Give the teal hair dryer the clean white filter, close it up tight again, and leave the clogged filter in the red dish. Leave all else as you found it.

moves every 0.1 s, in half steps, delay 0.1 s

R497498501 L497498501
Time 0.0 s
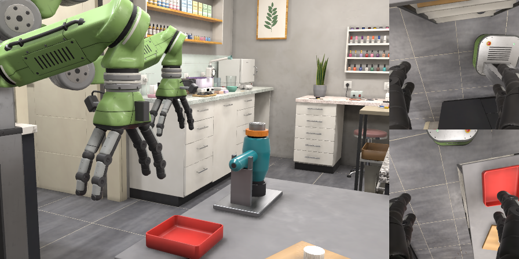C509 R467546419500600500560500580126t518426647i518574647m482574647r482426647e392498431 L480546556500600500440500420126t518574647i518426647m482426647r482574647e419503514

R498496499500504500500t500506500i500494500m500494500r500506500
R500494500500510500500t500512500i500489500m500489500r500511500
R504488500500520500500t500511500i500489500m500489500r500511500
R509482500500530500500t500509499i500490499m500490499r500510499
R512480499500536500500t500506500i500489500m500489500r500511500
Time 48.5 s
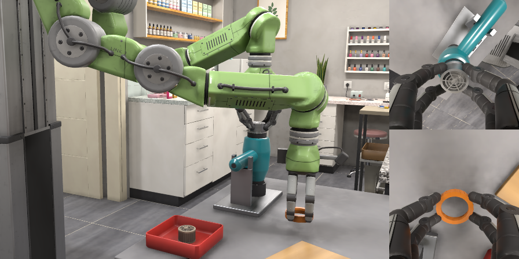C509 R554576465500600500473500404040t519473646i518529646m482531646r482471646e477500467 L538537518500600500401500489021t519519646i518482646m482483646r482518645e471498549

Li505518493m505516494r505481492
Lt499495499i502509497m502508498r502490497
L497500501t500501500i500501500m500501500r500499500
Li500499500m500499500r500501500
L497500501t500501500i500499500m500499500r500501500
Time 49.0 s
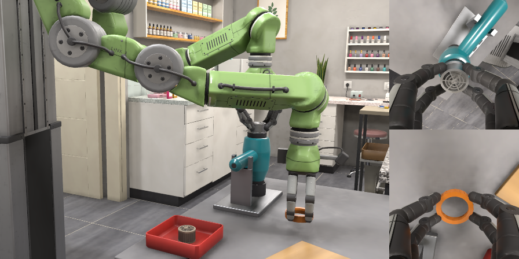C509 R554576465500600500473500404040t519473646i518529646m482531646r482471646e478500467 L538537518500600500401500489024t519520646i518481646m482482646r482520646e471498549

Lt500502500i500498500m500498500r500501500
Lt500503500i500498500m500498500r500502500
R497488501500498500500 L497492501t500507500i500492500m500491500r500507500
R497470501500494500500 L497476501t499507500i500491500m500491500r500508500
R494444508500486500500 L497462505t499504500i500494500m500494500r500506500
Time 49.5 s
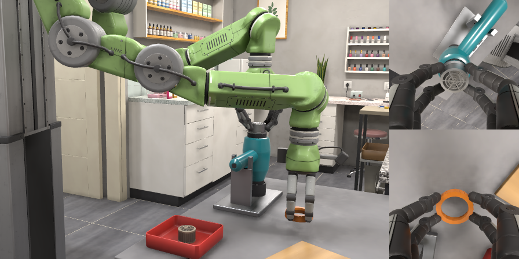C509 R554575465500600500474500404040t519473646i518529646m482531646r482471646e477500467 L538536518500600500401500489036t519526646i518475647m482475646r482525646e471497549

R487418521500480500500 L500456513i500498500r500502500
R478404534500476500500 L504462540
R474402547499474502500 L511478575i500501500
R469406556499472502500 L517494600
R468408560499472502500 L518498607
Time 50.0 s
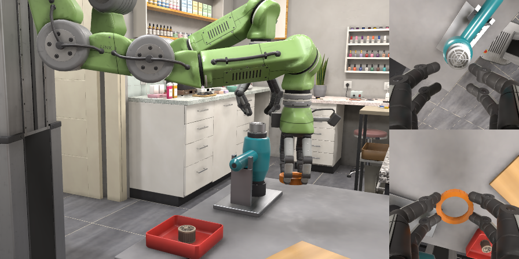C509 R550552473501600500494500400040t519474646i518529646m482531646r482471646e471493471 L540528530500600500401500489042t518529646i518471647m482472646r482528646e471492554

R465416565499474502500e495478513 L518498607e504486536
R460426574501474503500 L519498606
R455438580501472503500 L518496603
R452448586499472502500 L519496601
R450460591499474502500 L515496586502498501500
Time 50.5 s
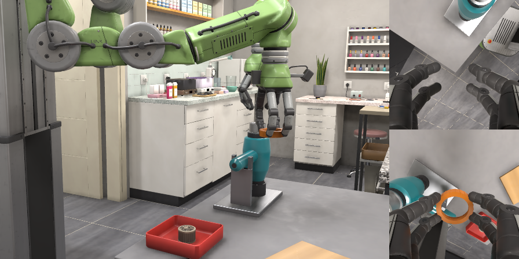C509 R540532493501600500519500402040t519474646i518529646m482531646r482471646e464487478 L546528559500600499401500489041t518529646i518472647m482472646r482528646e473489564

R448474595501474503500 L509498563
R452486583501478503500 L504498536
R463494560501484503500 L500498513
R478496534502490501500e494490513 L498498499501500498500e502504501
hold
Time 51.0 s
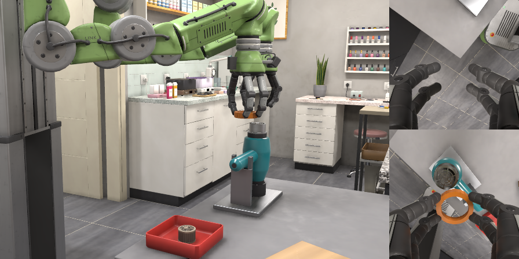C509 R528527514500600500538500407040t519474646i518529646m482531646r482471646e459484484 L548528571499600499401499488041t518529646i518472647m482472646r482528646e475489567

hold
R496500498
hold
Rt499512497i501481495m501479494r501519494
hold
Ri501482495m501479494r501519494 L495496497
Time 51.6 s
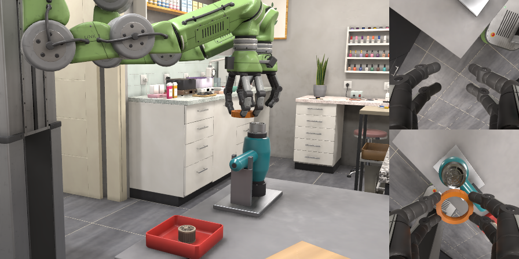C509 R528527514500600500539500408040t519473646i518529646m482531646r482471646e459484484 L548528571500600500401500488041t518529646i518472647m482472646r482528646e475489567

Ri501482495m501480494r501519494
Ri501482495m501480494r501519494
Ri501482495m501480494r501519494
Ri501482495m501480495r501519494
Ri501482495m501480495r501519494
R502500501502500496500i501482495m501480495r501519494
R510502503504500491500i501482495m501480494r501519494
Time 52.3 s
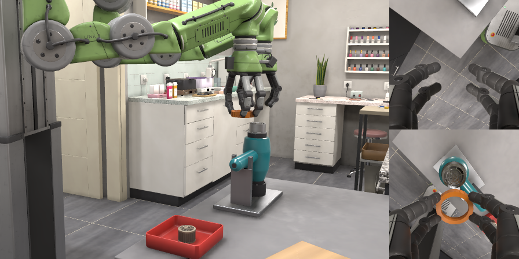C509 R528527514500600500539500408040t519473646i518529646m482531646r482471646e459484484 L548527571500600500401500488041t518529646i518472647m482472646r482528646e474489567

R522506509506500483500i501482495m501480494r501519494
R532510512509500478500i501482495m501480494r501519494
R532510512509500478500i501482495m501480495r501519494
R524510510508500479500i501482495m501480495r501519494
R513516506506500487500i501482495m501480495r501519494
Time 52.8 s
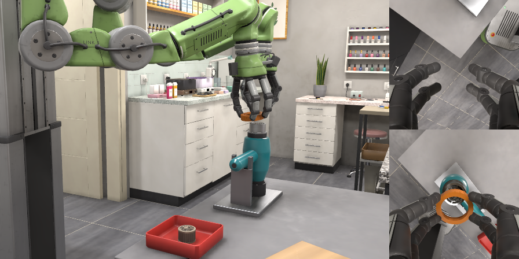C509 R536530518516598507539500408040t519473646i518529646m482531646r482471646e458492484 L548527571500600500401500488041t518529646i518472647m482472646r482528646e474489567

R502522501i501482495m501480495r501519495
R499518497501500498500i501482495m501480494r501519494
R499514497i501482495m501480494r501519494
R500508500i501482495m501480494r501519494
R504504502500500500500i502482495m502480495r501519494
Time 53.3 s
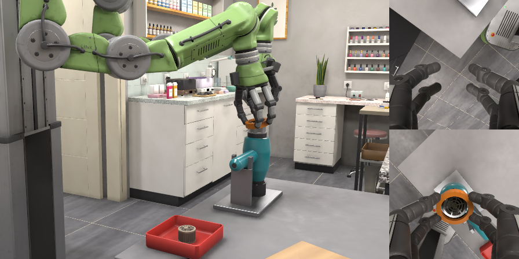C509 R537534518520598509539500408040t519473646i518529646m482531646r482471646e457496483 L548527571500600500401500488041t518529646i518472647m482472646r482528646e474489567

R505504503496500509500i502482495m502480495r502519494
R504506502493500519500i502482495m502480495r502519494
R502508501491500522500i502482495m502480495r502519494
R501512498492500521500i502482495m502480495r502519494
R498514499493500514500i502482495m502480495r502519495
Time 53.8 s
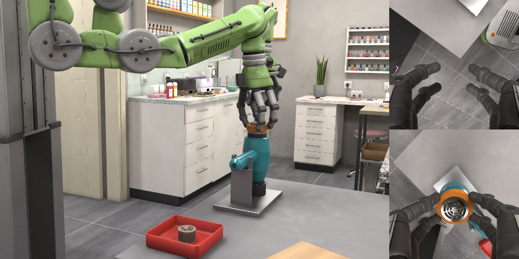C509 R539537519507600503539500408040t519473646i518529646m482531646r482471646e466489487 L548527571500600500401500488041t518529646i518472647m482472646r482528646e474489567

R495514497496500509500i502482495m502480495r502519495
R493510496497500505500i502482495m502480495r502519495
Ri502483496m502480495r502519495
Rt499511497i502484496m502481495r502519495
Ri502484496m502481495r502518495
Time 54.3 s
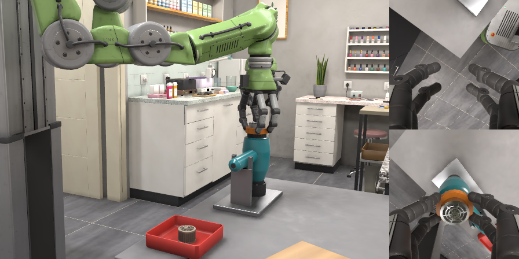C509 R538538519500600500539500408038t519474646i518528646m482531646r482471646e468488488 L548527571500600500401500488041t518529646i518472647m482472646r482528646e474489567

R497506496500502500500i502485496m502481495r502518495
R497506496500518500500i502485496m502482495r502518495
R497506496500538500500i502485496m502481495r502518495
R495506497500564500500i502484496m502481495r502518495
R495506497500588500500i502484496m502481495r502518495
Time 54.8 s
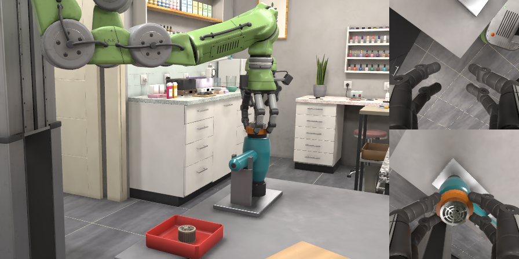C509 R538538519500600500520500402038t519474646i518528646m482531646r482471646e468488488 L548527571500600500401500488041t518529646i518472647m482472646r482528646e474489567

R497506496500600500500i502484496m502481495r502518495
R496506498500604500500i502484496m502481495r502518495
R495506497500604500500i502484496m502481495r502518495
R494506499500604500500i502484496m502481495r502518495 L498498499
R496506500500604500500i502484496m502481495r502518495
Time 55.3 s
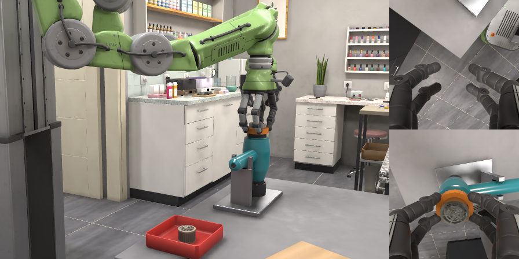C509 R538539518501600500426500433038t519474646i518528646m482531646r482471646e469494489 L548527571500600500401500488041t518529646i518472647m482472646r482528646e474489567

R496506500502604501500i502484496m502481495r502518495
R496506498502604501500i502484496m502481495r502518495
R496506498500604500500i502484496m502481495r502518495
R497506501500604500500i502484496m502481495r502518495
R497504501500604500500i502484496m502481495r502518495
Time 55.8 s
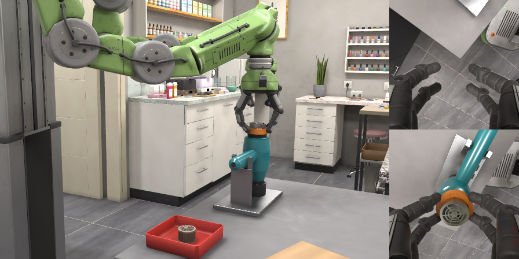C509 R538539518501600500401501513038t519474646i518528646m482531646r482471646e470498489 L548527571500600500401500488041t518529646i518472647m482472646r482528646e474489567

R497506501502604501500i502484496m502481495r502518495
R498506499502604501500i502484496m502481495r502518495
R496506498500602500500i502484496m502481495r502519495
R496506498500604500500i502484496m502481495r502519495
R496504498500604500500i502484496m502481495r502519495
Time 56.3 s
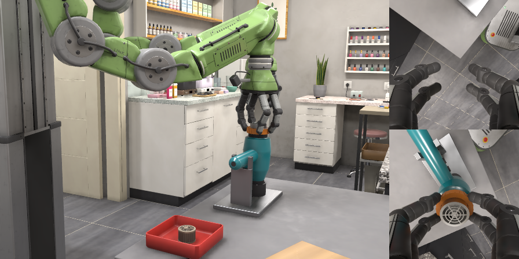C509 R538539519500600500463500593038t519474646i518528646m482531646r482471646e471502490 L548527571500600500401500488041t518529646i518472647m482472646r482528646e475489567

R498504499500604500500i502484496m502481495r502519495
R498506499500604500500i502485496m502481495r502519495
R496506498502604501500i502485496m502481495r502519495
R497504496502604501500i502485496m502481495r502519495
R497504496500604500500i502485496m502481495r502519495
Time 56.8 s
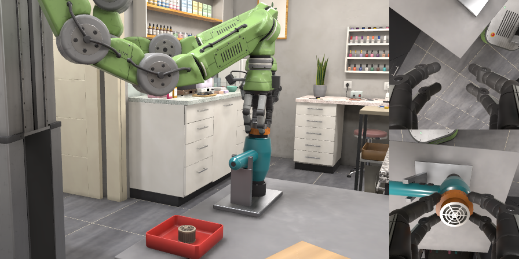C509 R538539519500600500547500588038t519474646i518528646m482531646r482471646e472504490 L548527571500600500401500488041t518529646i518472647m482472646r482528646e475489567

R496504498500604500500i502485496m502481495r502519495
R496504498501604498500i502485496m502481495r502519494
R497504496501602498500i502485496m502481495r502519494
R497504496500598500500i502485496m502481495r502519495
R497504496500576500500i502484496m502481495r502519495
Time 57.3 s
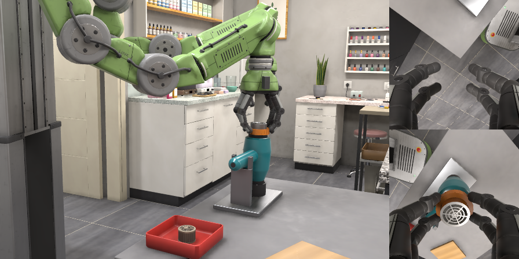C509 R538539519500600500600500504038t519474646i518528646m482531646r482471646e473504490 L548527571500600500401500488041t518529646i518472647m482472646r482528646e474489567

R496504496500552500500t499509497i502488497m502485496r502515496
R496502496500528500500t500503499i501496499m501495499r501505499
Rt500499500i500501500m500501500r500499500
Rt500499500i500501500m500501500r500499500
R496502498499498497500t500499500i500501500m500502500r500499500
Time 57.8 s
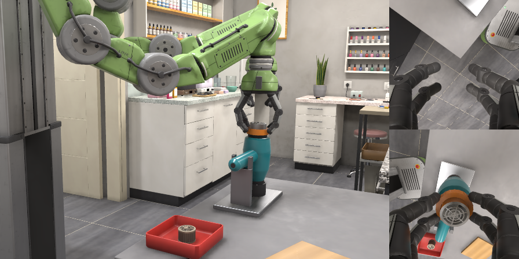C509 R538539519499600500598501479042t519472646i518530646m482532646r482469646e472504490 L548527571500600500401500488041t518529646i518472647m482472646r482528646e474489567

R496502498501482498500t500498500i500502500m500502500r500498500
R497500496500462500500t500493500i500506500m500506500r500495500
R497498496500436500500t500491500r500493500
R496498498500412500500t500494500m500503500
R496498498500402500500m500499500r500499500
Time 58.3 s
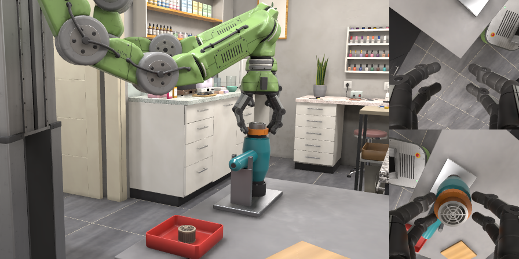C509 R538539519500600500597500525056t519463646i518535646m482538646r482462646e472503490 L548527571500600500401500488041t518529646i518472647m482472646r482528646e474489567

R496498498500398500500i500501501r500501501
R496498498501398498500
R496498498501398498500
R498498499500398500500r500501500
R497500496500398500500
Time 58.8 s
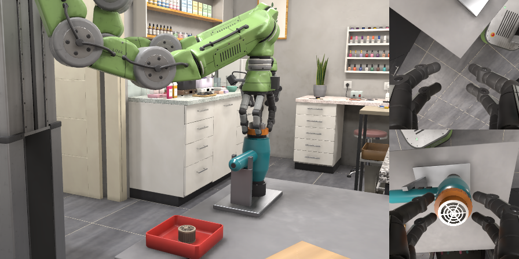C509 R538539519500600500534500594057t519463646i518536647m482536646r482463647e470500489 L548527571500600500401500488041t518529646i518472647m482472646r482528646e474489567

R497498496500398500500
R496498498500398500500
R498498499500398500500
R498498499500398500500
R496498498500398500500
